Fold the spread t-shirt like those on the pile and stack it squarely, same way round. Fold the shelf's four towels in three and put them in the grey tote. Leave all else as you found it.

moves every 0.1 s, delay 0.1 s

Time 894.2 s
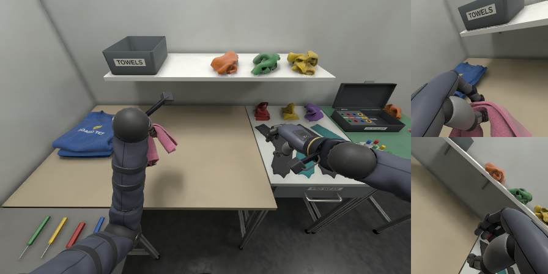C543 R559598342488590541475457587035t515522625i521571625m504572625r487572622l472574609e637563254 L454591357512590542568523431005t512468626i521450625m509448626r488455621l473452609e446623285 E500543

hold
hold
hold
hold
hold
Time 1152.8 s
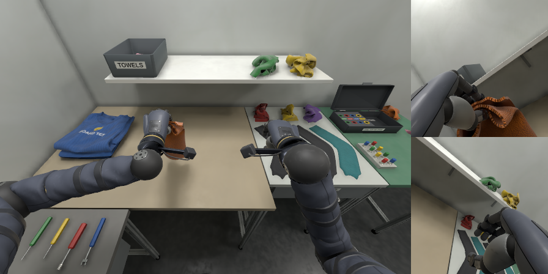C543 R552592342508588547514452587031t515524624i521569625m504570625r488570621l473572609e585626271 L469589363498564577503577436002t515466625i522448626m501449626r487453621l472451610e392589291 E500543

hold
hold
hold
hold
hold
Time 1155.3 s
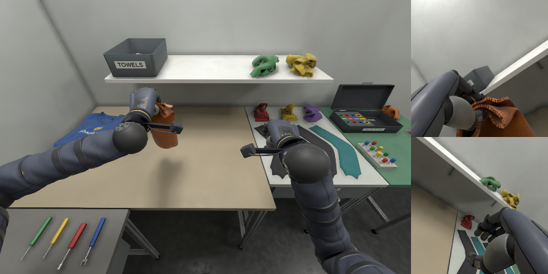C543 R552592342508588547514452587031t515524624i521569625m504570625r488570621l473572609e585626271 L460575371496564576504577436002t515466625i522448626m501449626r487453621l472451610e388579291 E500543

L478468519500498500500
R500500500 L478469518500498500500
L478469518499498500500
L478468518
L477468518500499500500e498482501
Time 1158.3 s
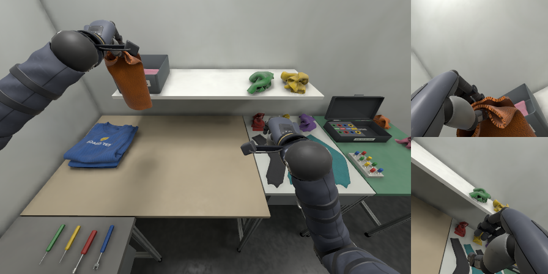C543 R552590342508588547514452587031t515524624i521569625m504570625r488570621l473572609e584626274 L435538392491566575508575434002t515466625i522448626m501449626r487453621l472451610e385561292 E500543

R501479500e501479499 L500479500e500479500
R501479499e500479500 L500478499e500479500
R500479499e500480500 L500479499e500479500
R500480500e500480500 L500479500e500479500
R500480500e500480500 L500480500e500480500
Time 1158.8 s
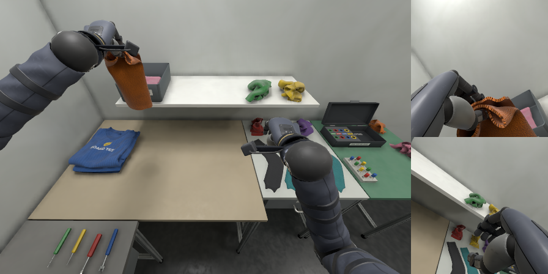C543 R552590342508588547514452587031t515524624i521569625m504570625r488570621l473572609e584626273 L435538392491566574508575434002t515466625i522448626m501449626r487453621l472451610e385561292 E500543

R500480500e500480500 L500480500e500480500
R500479500e500479500 L500480500e500480500
R500479500e500479499 L500479499e500479500
R500481499e501480498 L500480499e500479500
R500484499e501482495 L500483499e499481499
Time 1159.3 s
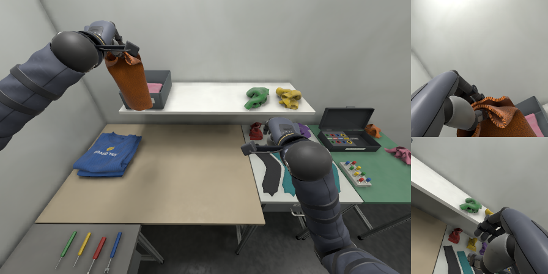C543 R552590342508588547514452587031t515524624i521569625m504570625r488570621l473572609e584626273 L435538392491566575508575434002t515466625i522448626m501449626r487453621l472451610e385561292 E500543

R500489500e502486494 L500489500e499486499
R500495500e501493497 L501495500e500493500
Re500498500
hold
hold
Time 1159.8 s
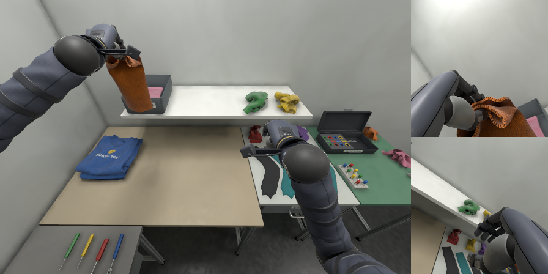C543 R552592342508588547514452587031t515524624i521569625m504570625r488570621l473572609e585625271 L435540392491566575508575434002t515466625i522448626m501449626r487453621l472451610e385561292 E500543

hold
hold
hold
hold
L500499500
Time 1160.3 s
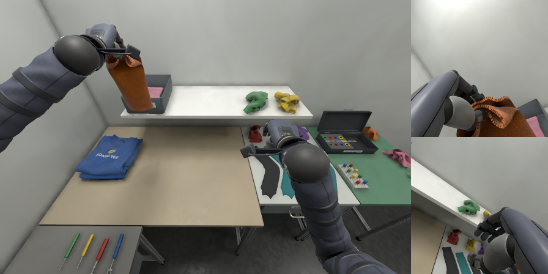C543 R552592342508588547514452587031t515524624i521569625m504570625r488570621l473572609e585625272 L435540392491566575508575434002t515466625i522448626m501449626r487453621l472451610e385561292 E500543

hold
hold
hold
B502500500
B510500500
B522500500
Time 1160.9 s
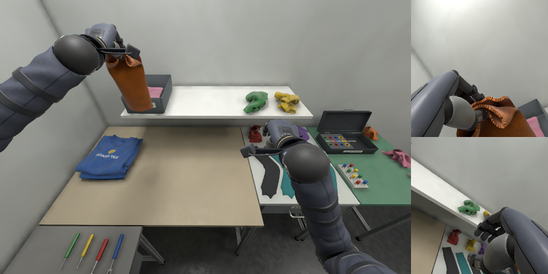C543 R552592342508588547514452587031t515524624i521569625m504570625r488570621l473572609e585625272 L435540392491566575508575434002t515466625i522448626m501449626r487453621l472451610e385561292 E500543

B534500500
B545500501
B553500501
B559500501
B561500501
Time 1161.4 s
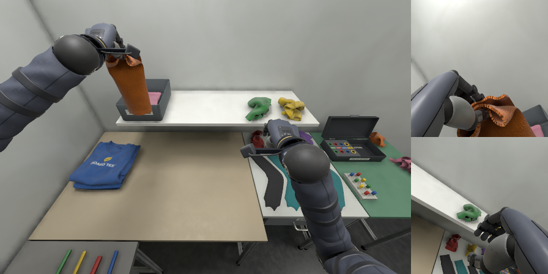C543 R552592342508588547514452587031t515524624i521569625m504570625r488570621l473572609e585625272 L435540392491566575508575435002t515466625i522448626m501449626r487453621l472451610e385561292 E500543

B562500501
B560500501
B555500500
B547500500
B538500500
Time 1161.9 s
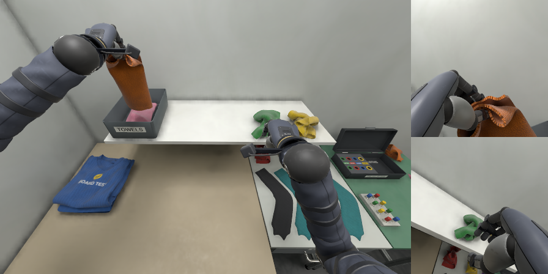C543 R552592342508588547514452587031t515524624i521569625m504570625r488570621l473572609e585625271 L435540392491566574508575434002t515466625i522448626m501449626r487453621l472451610e385561291 E500543

B528500501
B516500500
hold
hold
hold
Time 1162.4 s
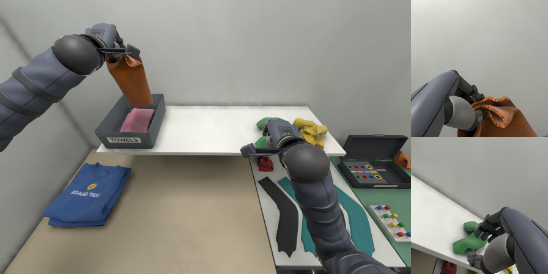C543 R552592342508588547514452587031t515524624i521569625m504570625r488570621l473572609e585625270 L435540392491566574508575434002t515466625i522448626m501449626r487453621l472451610e385561291 E500543

hold
hold
hold
hold
hold
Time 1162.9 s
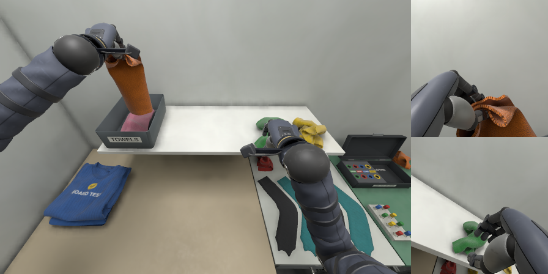C543 R552592342508588547514452587031t515524624i521569625m504570625r488570621l473572609e585625271 L435540392491566574508575434002t515466625i522448626m501449626r487453621l472451610e385561291 E500543

hold
hold
hold
hold
hold
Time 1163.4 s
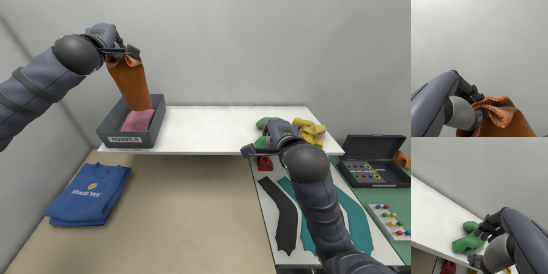C543 R552592342508588547514452587031t515524624i521569625m504570625r488570621l473572609e585625272 L435540392491566575508575434002t515466625i522448626m501449626r487453621l472451610e385561292 E500543

hold
hold
hold
hold
hold
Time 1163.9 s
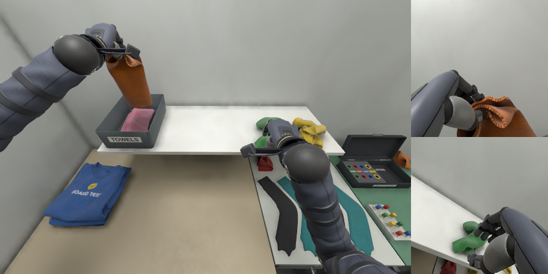C543 R552592342508588547514452587031t515524624i521569625m504570625r488570621l473572609e585625272 L435540392491566575508575434002t515466625i522448626m501449626r487453621l472451610e385561292 E500543

hold
hold
hold
hold
hold
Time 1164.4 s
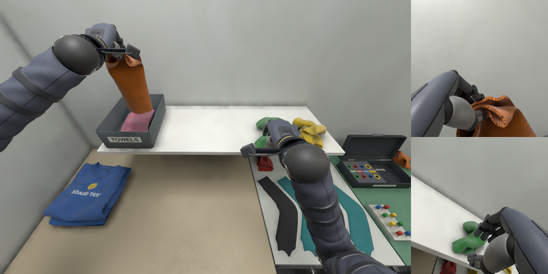C543 R552592342508588547514452587031t515524624i521569625m504570625r488570621l473572609e585625271 L435540392491566575508575434002t515466625i522448626m501449626r487453621l472451610e385561292 E500543

hold
hold
hold
hold
hold
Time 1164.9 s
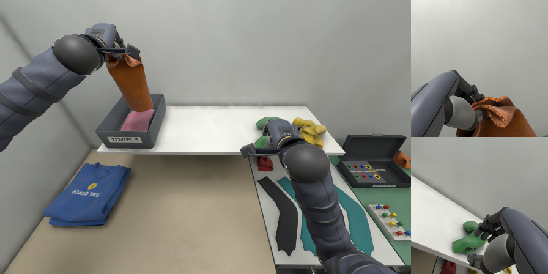C543 R552592342508588547514452587031t515524624i521569625m504570625r488570621l473572609e585625271 L435540392491566575508575434002t515466625i522448626m501449626r487453621l472451610e385561292 E500543

hold
hold
hold
hold
hold
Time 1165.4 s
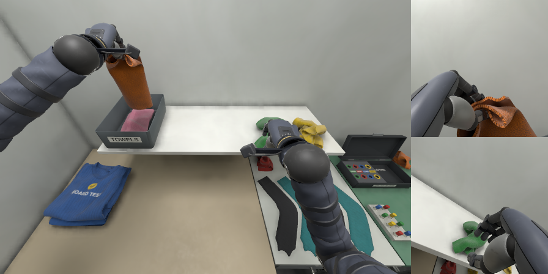C543 R552592342508588547514452587031t515524624i521569625m504570625r488570621l473572609e585625271 L435540392491566575508575434002t515466625i522448626m501449626r487453621l472451610e385561292 E500543

hold
hold
hold
hold
hold
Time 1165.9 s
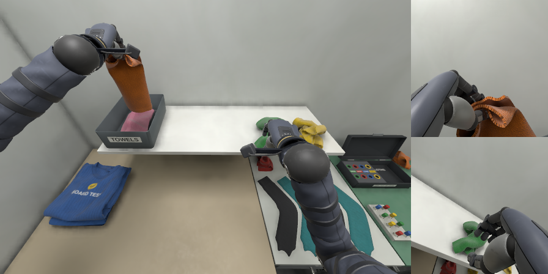C543 R552592342508588547514452587031t515524624i521569625m504570625r488570621l473572609e585625271 L435540392491566575508575434002t515466625i522448626m501449626r487453621l472451610e385561292 E500543

hold
hold
hold
hold
hold
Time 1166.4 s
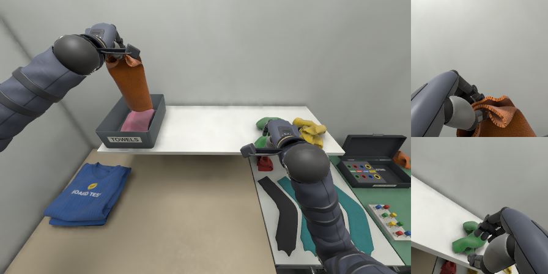C543 R552592342508588547514452587031t515524624i521569625m504570625r488570621l473572609e585625271 L435540392491566575508575434002t515466625i522448626m501449626r487453621l472451610e385561292 E500543

hold
hold
hold
hold
L499500503
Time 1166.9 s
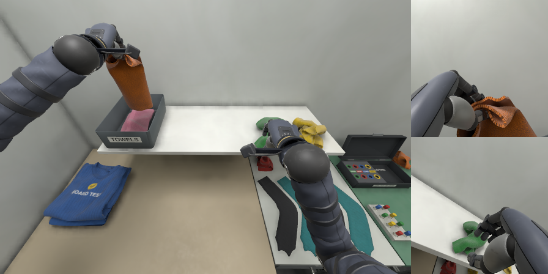C543 R552592342508588547514452587031t515524624i521569625m504570625r488570621l473572609e585625271 L435540392491566575508575434002t515466625i522448626m501449626r487453621l472451610e385561292 E500543

L497500508
L494500514500501500500
L492500518
L491500522499501500500
L491500524
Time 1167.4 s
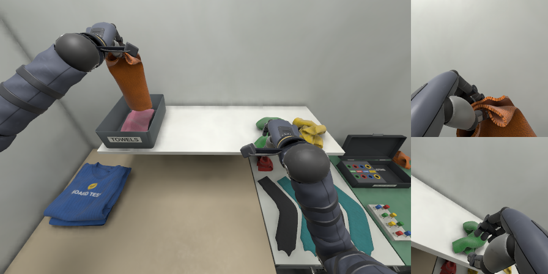C543 R552592342508588547514452587031t515524624i521569625m504570625r488570621l473572609e585625272 L432540398492566574507575434002t515466625i522448626m501449626r487453621l472451610e386561293 E500543

L491501525500501500500
L491501525500502500500
L491501524
L491501524500501500500
L491503525499501500500e510494508
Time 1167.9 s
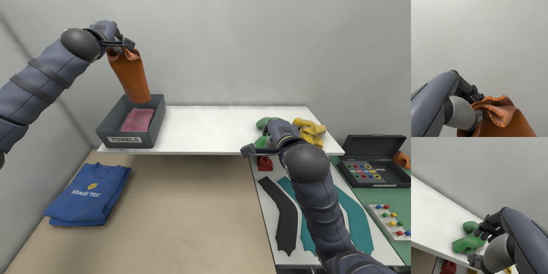C543 R552592342508588547514452587031t515524624i521569625m504570625r488570621l473572609e585625271 L428541411494567574506574433002t515466625i522448626m501449626r487453621l472451610e391560298 E500543

L490505525499501500500
L490508525499501500500
L492512525499502500500
L493514522499502500500
L495515518499501500500
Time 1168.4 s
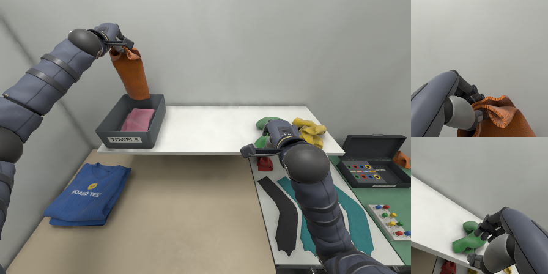C543 R552592342508588547514452587031t515524624i521569625m504570625r488570621l473572609e585625271 L423545425496569572504573431002t515466625i522448626m501449626r487453621l472451610e398558303 E500543

L498517514498501500500
L500520511497501500500
L500522509497501500500
L500521506
L500517503499500500500
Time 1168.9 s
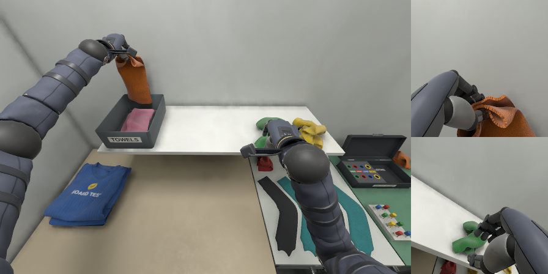C543 R552592342508588547514452587031t515524624i521569625m504570625r488570621l473572609e585625271 L422555433498572570502570428002t515466625i522448626m501449626r487453621l472451610e404559307 E500543

L500511502499500500500
L500505500
L500501499
hold
hold
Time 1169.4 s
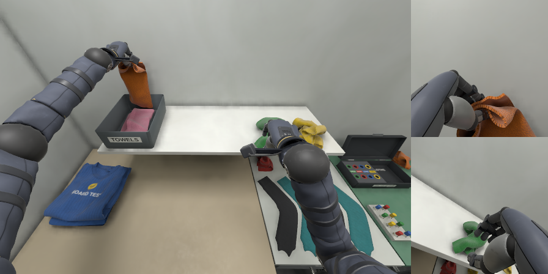C543 R552592342508588547514452587031t515524624i521569625m504570625r488570621l473572609e585625271 L422560434498573569502569427002t515466625i522448626m501449626r487453621l472451610e405561307 E500543

hold
L500496500
L500492499
L501486498
L501481497501500500500
L501478495502500500500e495490497
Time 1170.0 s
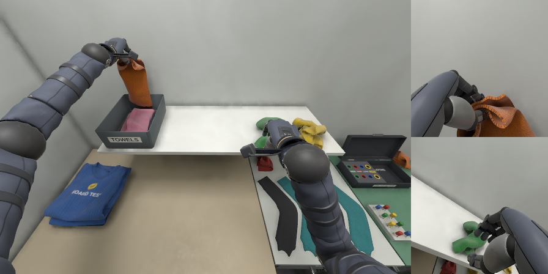C543 R552592342508588547514452587031t515524624i521569625m504570625r488570621l473572609e585625271 L422556433498573569502569427002t515466625i522448626m501449626r487453621l472451610e405560307 E500543

L500479493502500500500
L499480490
L499481487
L499483483
L500486479
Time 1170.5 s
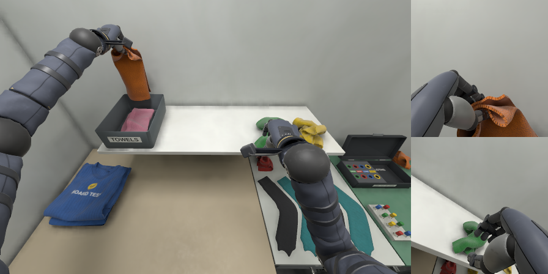C543 R552592342508588547514452587031t515524624i521569625m504570625r488570621l473572609e585625271 L422546429498571570502570429002t515466625i522448626m501449626r487453621l472451610e401555305 E500543

L500493476
L500500476499500500500
L500507479
L500512482498501500500
L500516489497501500500
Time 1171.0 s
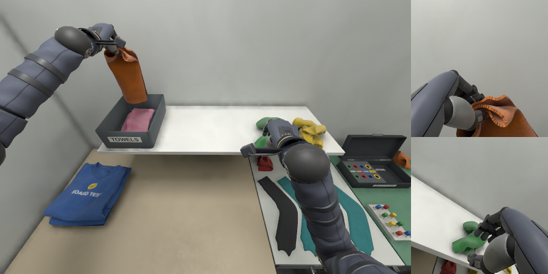C543 R552592342508588547514452587031t515524624i521569625m504570625r488570621l473572609e585625272 L421545417497572570502570428002t515466625i522448626m501449626r487453621l472451610e392558299 E500543

L500518495497500499500e494504494
L501519498
L500519499498500500500
L500517499
L500511499498500500500
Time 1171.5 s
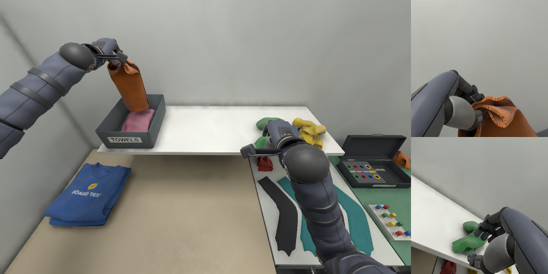C543 R552592342508588547514452587031t515524624i521569625m504570625r488570621l473572609e585626271 L421554414498574567502567426002t515466625i522448626m501449626r487453621l472451610e388561295 E500543

L500505499499500500500
L501501500
hold
hold
hold
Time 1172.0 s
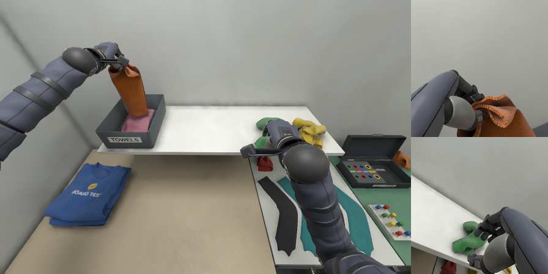C543 R552592342508588547514452587031t515524624i521569625m504570625r488570621l473572609e585626271 L421557414498575566502566425002t515466625i522448626m501449626r487453621l472451610e388563295 E500543

hold
hold
hold
hold
hold
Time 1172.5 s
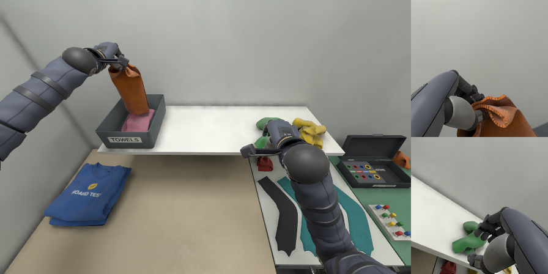C543 R552592342508588547514452587031t515524624i521569625m504570625r488570621l473572609e585625271 L421557414498575566502566425002t515466625i522448626m501449626r487453621l472451610e388563295 E500543

hold
hold
hold
hold
hold
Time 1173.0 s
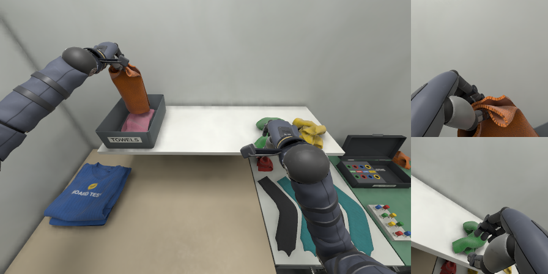C543 R552592342508588547514452587031t515524624i521569625m504570625r488570621l473572609e585625271 L421557414498575566502566425002t515466625i522448626m501449626r487453621l472451610e388563295 E500543

hold
hold
hold
hold
hold
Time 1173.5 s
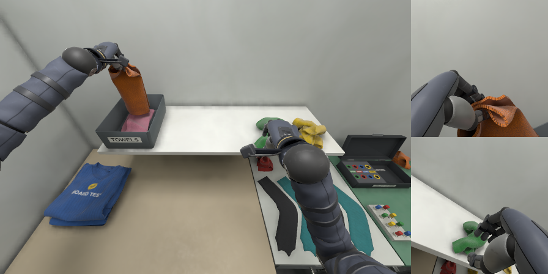C543 R552592342508588547514452587031t515524624i521569625m504570625r488570621l473572609e585625271 L421557414498575566502566425002t515466625i522448626m501449626r487453621l472451610e388563295 E500543

hold
hold
hold
hold
hold
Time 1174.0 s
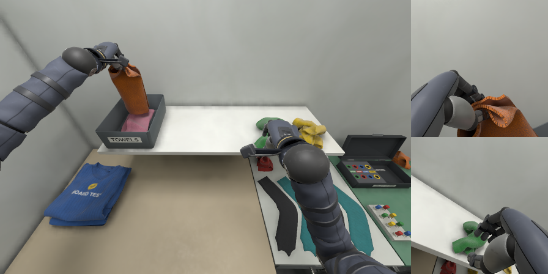C543 R552592342508588547514452587031t515524624i521569625m504570625r488570621l473572609e585625271 L421557414498575566502566425002t515466625i522448626m501449626r487453621l472451610e388563295 E500543

L500499502
L500500505
L501500509
L502501513501501500500
L503501516
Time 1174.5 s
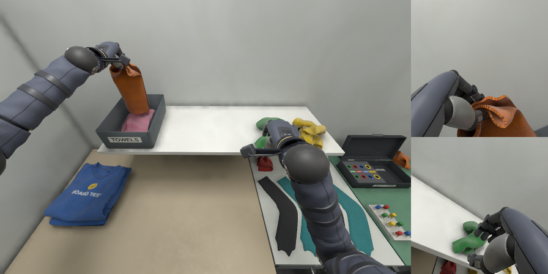C543 R552592342508588547514452587031t515524624i521569625m504570625r488570621l473572609e585626271 L422557417498575566502566425002t515466625i522448626m501449626r487453621l472451610e390562297 E500543

L502503517501501500500
L501502518
L500503518
L501503517501501500500
L501504517
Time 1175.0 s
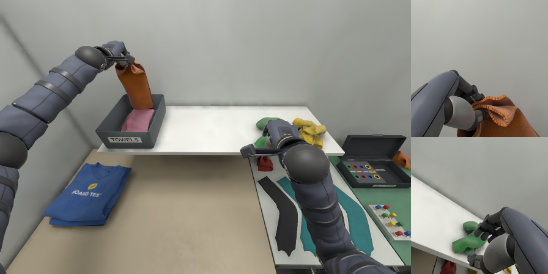C543 R552592342508588547514452587031t515524624i521569625m504570625r488570621l473572609e585625271 L423559427500574567501567426002t515466625i522448626m501449626r487453621l472451610e397562302 E500543

L500504516
L500504513
L500503510
L500502506
hold
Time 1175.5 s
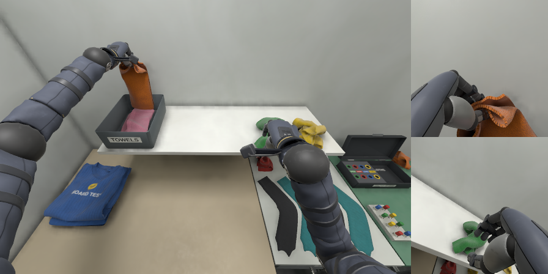C543 R552592342508588547514452587031t515524624i521569625m504570625r488570621l473572609e585625271 L423561434500574568500568426002t515466625i522448626m501449626r487453621l472451610e404561307 E500543

L500500500
hold
hold
hold
L500503498499501500500
L500507495497501500500
